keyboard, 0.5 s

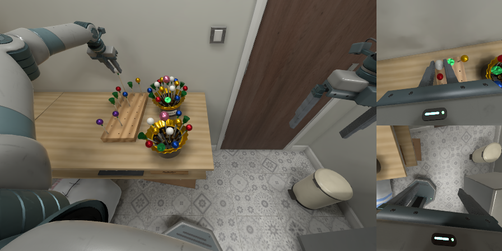R 395 317 272, 0 100 0, 96 0 -28, 128. L -437 406 812, 1 89 45, 100 0 -2, 29. Base. Camera 644, 0 75 67, 100 0 0

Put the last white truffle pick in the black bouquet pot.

L> d88 r25 s76 k3 j2 x1
